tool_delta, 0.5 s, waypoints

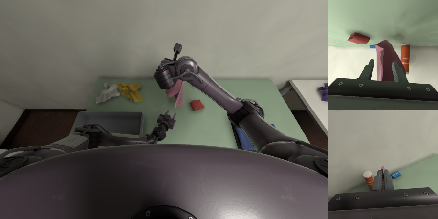R 78 368 459, 35 37 86, 92 1 -38, 4. L 52 709 343, 39 41 82, -90 0 43, 45. Base. Head 0 62. Camera 855, 0 88 47, 100 0 0

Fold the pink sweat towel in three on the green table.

R500500500500500500496 L500499506 B500500500 E497500
